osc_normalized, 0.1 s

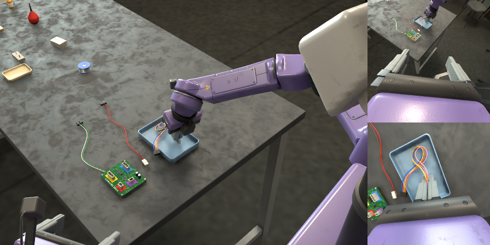R 645 -321 37, 34 -11 -93, -31 -95 0, 5. L 418 132 284, 33 -77 -56, -92 -39 -1, 94. Camera 26 303 888, 51 -53 -68, -74 -67 -2

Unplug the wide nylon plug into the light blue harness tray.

[0.000, 0.000, 0.000, 0.000, 0.000, 0.000, 1.00, 0.000, 0.000, 0.000, 0.000, 0.000, 0.000, -1.00]
